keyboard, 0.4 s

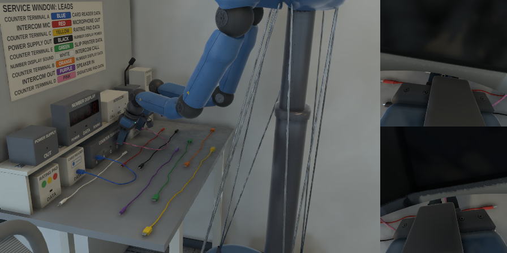R -237 604 1776, -39 91 12, 29 0 96, 17. L -295 604 1587, -40 91 12, 29 0 96, 17. Base. Camera 655, 0 32 95, 100 -1 0

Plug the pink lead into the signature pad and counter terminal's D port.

R> x17 L> d4 r1 s1 x17 B 1 0 0.0
